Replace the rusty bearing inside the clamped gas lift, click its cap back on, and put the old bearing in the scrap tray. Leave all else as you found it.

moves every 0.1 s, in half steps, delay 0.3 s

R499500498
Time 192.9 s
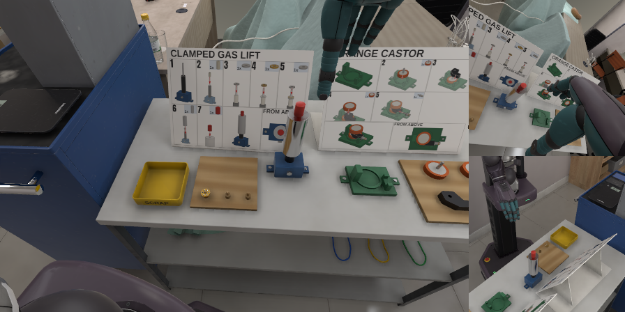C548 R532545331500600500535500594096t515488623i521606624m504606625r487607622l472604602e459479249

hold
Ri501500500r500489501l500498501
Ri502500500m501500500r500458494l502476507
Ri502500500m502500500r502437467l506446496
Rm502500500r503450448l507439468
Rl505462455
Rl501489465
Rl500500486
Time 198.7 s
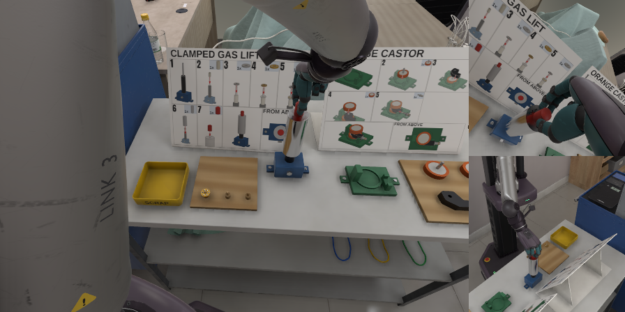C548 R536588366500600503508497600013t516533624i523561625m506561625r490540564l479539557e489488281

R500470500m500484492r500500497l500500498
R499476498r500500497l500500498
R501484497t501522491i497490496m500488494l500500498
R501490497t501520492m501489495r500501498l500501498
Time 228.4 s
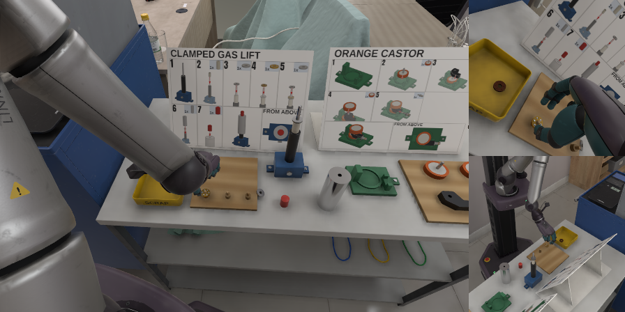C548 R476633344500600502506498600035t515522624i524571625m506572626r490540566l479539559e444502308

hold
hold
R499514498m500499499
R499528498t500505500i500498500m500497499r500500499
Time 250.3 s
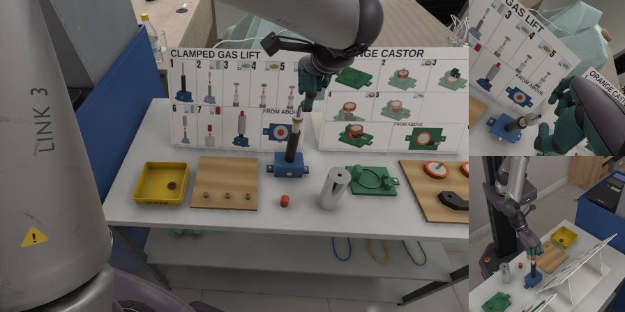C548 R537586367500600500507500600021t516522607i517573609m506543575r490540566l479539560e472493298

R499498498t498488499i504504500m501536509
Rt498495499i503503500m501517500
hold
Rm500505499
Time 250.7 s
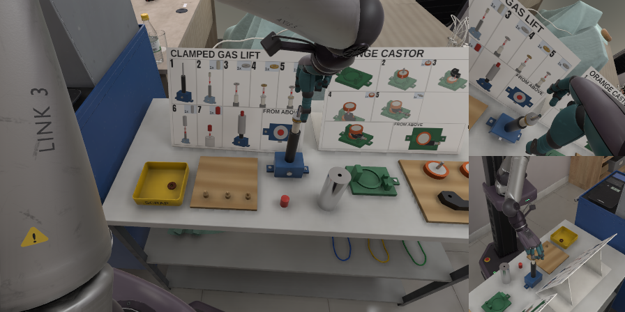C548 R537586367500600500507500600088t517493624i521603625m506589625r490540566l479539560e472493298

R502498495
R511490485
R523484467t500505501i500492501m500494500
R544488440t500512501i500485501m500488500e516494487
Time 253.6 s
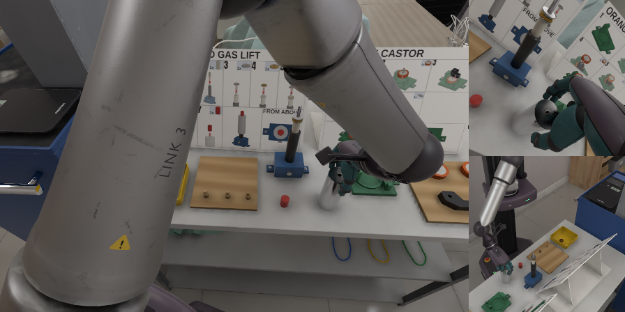C548 R558619338500600500507500600061t515509624i523585626m506585625r490540566l479539560e498505303

Rt500505500i500496500m500495500
Rt500504500i500495500m500495500
Rt500504500i500495500m500495500
Rt500504500i500495500m500495500
Rt500499500i500495500m500495500
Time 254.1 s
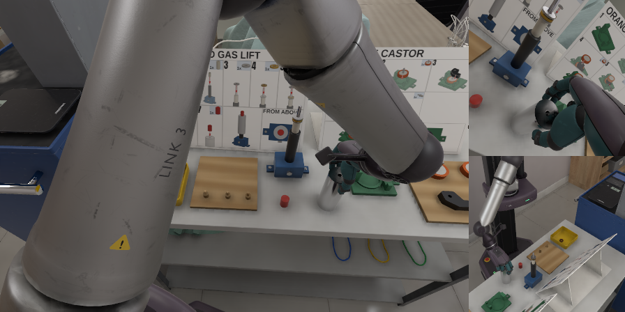C548 R558619338500600500507500600050t515515624i523580626m506579625r490540566l479539560e498505303

Rt500503500i500498500m500498500
Rt500512498i500495499m500495498r500500498l500500498
Rt501522496i499492498m500493497r500500497
R499488498t501523495i499490498m500491497l501500497
R497466499t502523495i499489498m500489497r500500497
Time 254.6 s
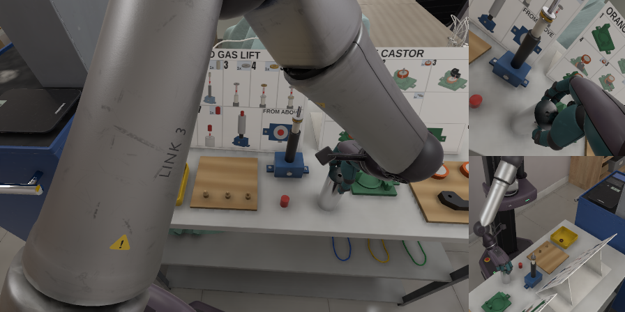C548 R558619338500600500507500600046t515514625i523576626m506575626r490540566l479539560e498505303

R496436502i499488498r500500497l501500498e469470487
R493404505r500500497l500500498e453458476
R491380510r500500497l500500498e442450470
R485364517e436448462
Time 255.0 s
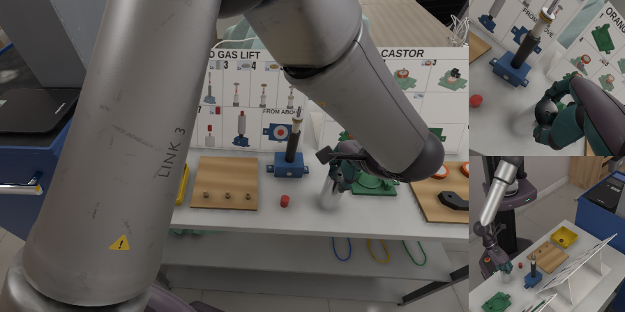C548 R558618338500600500507500600043t515518624i524576625m506575625r490540563l479539557e497505303

R481358521r500501497l500501498e433450459
R475358528e435454458
R470360537e438460461
R464366543r500501498l500501498e441466464
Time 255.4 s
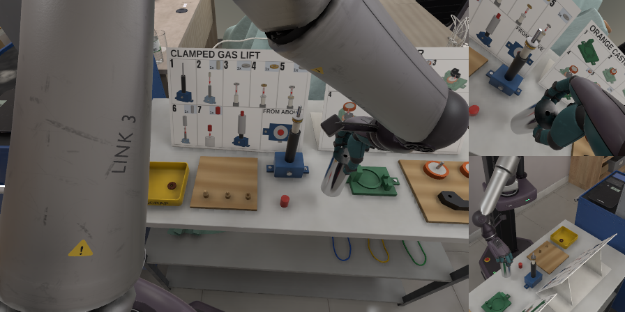C548 R557598340500600500507500600043t515517624i524576625m506575625r490540559l479539554e486495297

R458370550e445472467
R451378560
R444390569r499502499
R438406578
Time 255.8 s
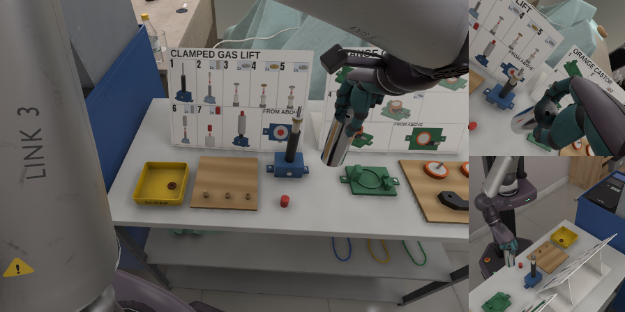C548 R552575346500600500507500600043t515517624i524575625m506575625r490541557l478541552e476489290

R437434577
R444466569
R458504550
R476538530
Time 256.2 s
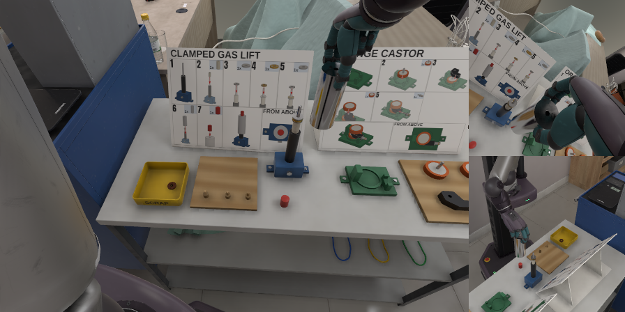C548 R543558358500600500507500600043t515517624i524575625m506575625r490543556l478541551e469486287

R488562512e499512522
R496576502
R499582498
R499586498
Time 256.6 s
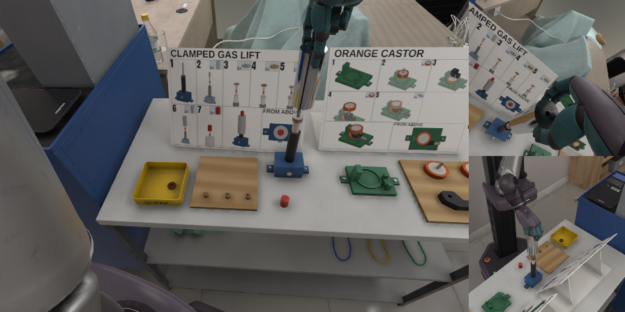C548 R536560366500600499507501600043t515517624i524576625m506575625r490543556l478541551e467487290

R501584497
R500584496
R501574497
R500562496
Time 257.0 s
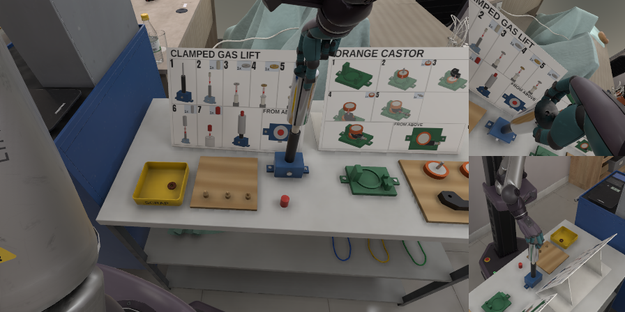C548 R536573367500600500507500600043t515517624i524576625m506575625r490543556l478541551e469490294

R499540498e507512521
R498522496
R499506498
hold
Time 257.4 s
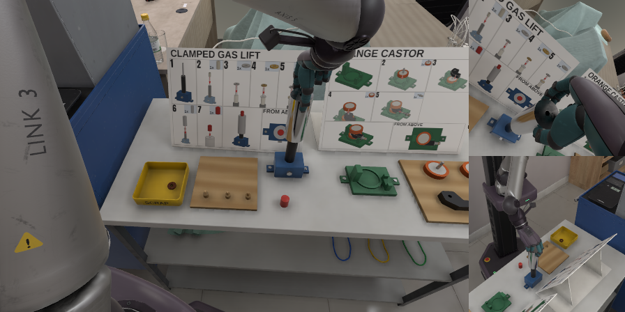C548 R536585367500600500507500600043t515517624i524576625m506575625r490543556l478541551e472492297

hold
R501500497
R503504497
R503506497
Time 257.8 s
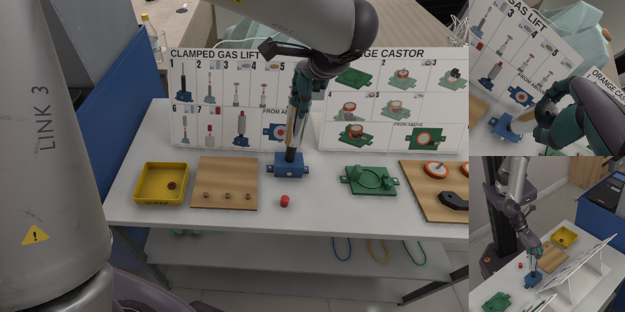C548 R536588367500600500507500600043t515517624i524576625m506575625r490543556l478541551e472493299

R501508497
R499508498
R499508498
hold
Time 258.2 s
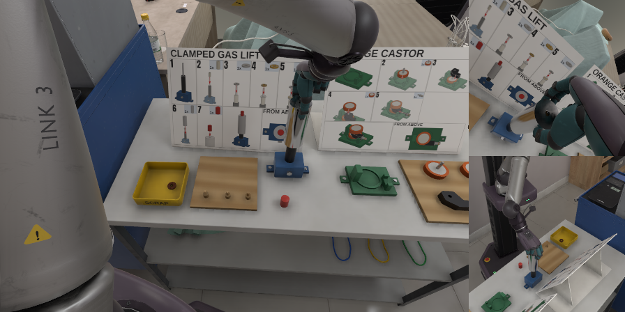C548 R536589366500600500507500600043t515517624i524576625m506575625r490543556l478541551e473493299

hold
hold
hold
R499512498
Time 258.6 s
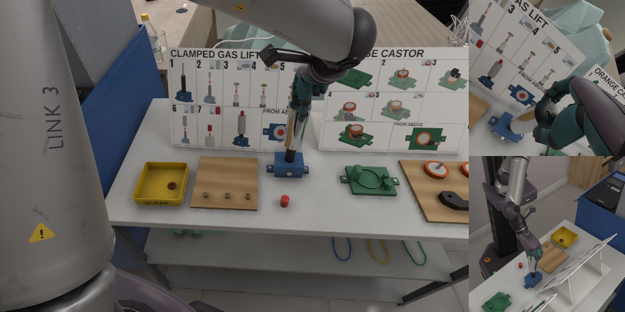C548 R536590366500600500507500600043t515517624i524576625m506575625r490543556l478541551e473493300

R499526498
R500536496
R500534496t502517497i499491499m500492498
R501524497t501506500i500497500m500497500
Rt500499500i500501500m500501500
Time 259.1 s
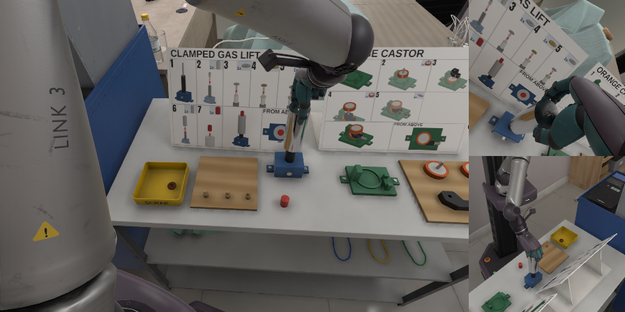C548 R536593367500600500507500600043t515517624i524576625m506575625r490543556l478541551e474494300

Rt499497500i500503500m500503500
Rt499496500i500505500m500505500
Rt499492500i500508500m500509500r500498504l500500503
Rt500494500i500506500m500507500r500499504l500499503
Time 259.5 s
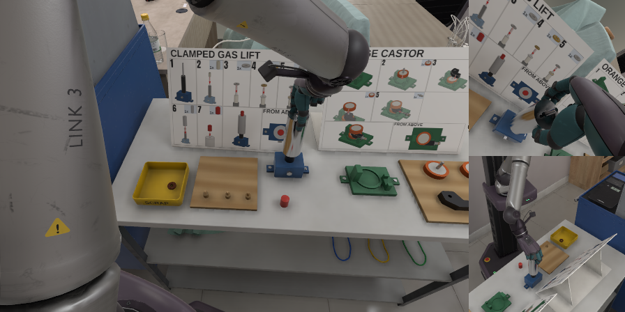C548 R536597366500600500507500600047t516515624i524577626m506577625r490543556l478541551e475495302

Rm500504500r500498507l501498506
hold
Rr500500504l500500503
Rr500500502l500500502
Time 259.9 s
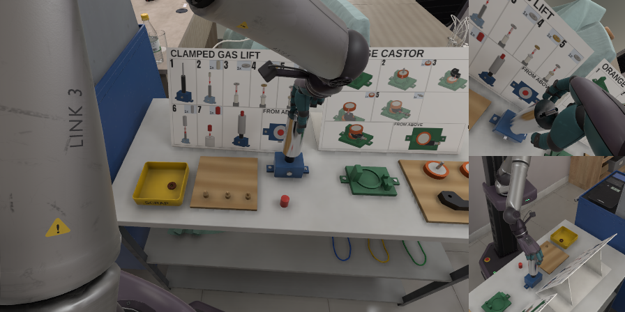C548 R536597366500600500507500600061t515509625i524584626m506585625r490542559l478541554e475495302

Rr500500502
Rt500501500
Rr500500502l501500501
hold
R499486498
R499468498
R499444498
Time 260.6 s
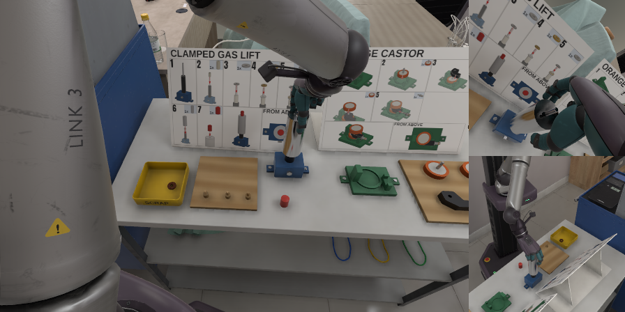C548 R536597366500600500507500600061t515509624i524585626m506585625r490541565l478539559e475495302

R498430496
R492426486t500512500i500489500m500488500
R478428468e466468451
R464446446502500499500t500511500i500489500m500489500e462462436
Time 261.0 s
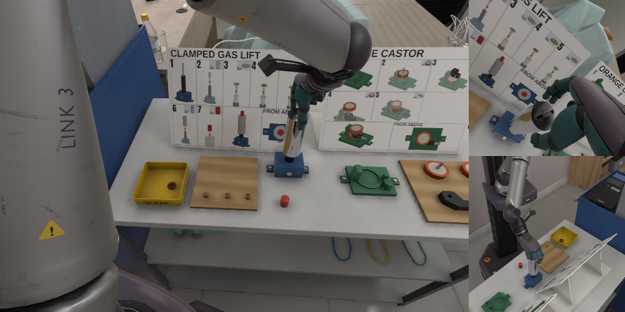C548 R536593366500600500507500600061t515509624i524585626m506585625r490541566l479539559e474494300

R453472424t500504499i500498499m500498499r500500499
R454510411503500501500t500502500i500497500m500498500r500499500
R463548407t500504499i499496499m500497499r500500499
R475582415503500501500t500511498i499492499m500493499r500500497l500500498
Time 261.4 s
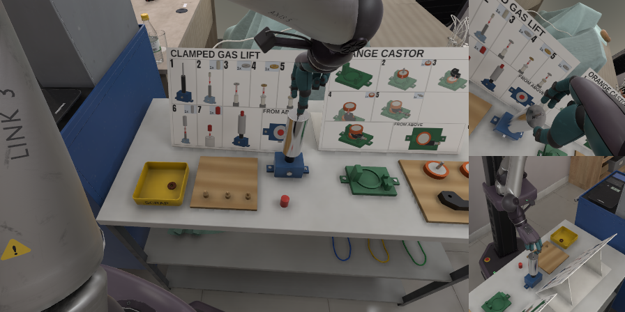C548 R532581361501600500507499600037t515521625i524573626m506573625r490541566l479539559e468487289

R489606427t500502500i500499500m500499500r501500500l500499500
R501622441t500497501i501503501m500502501r500500501l500500501e542524549
R510630452e554540573
R515634463i500502500e564554586
